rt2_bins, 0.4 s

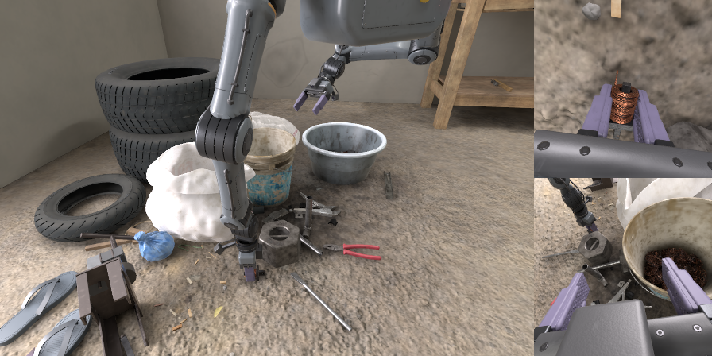R 354 -90 422, -18 77 -61, 98 17 -9, 94. L 65 326 16, -2 -2 -100, 87 -49 0, 29. Base. Camera -543 572 777, 76 -40 -52, -49 -87 -4

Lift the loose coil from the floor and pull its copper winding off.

0 128 128 128 128 128 128 0 130 125 163 128 128 128 255 128 128 128
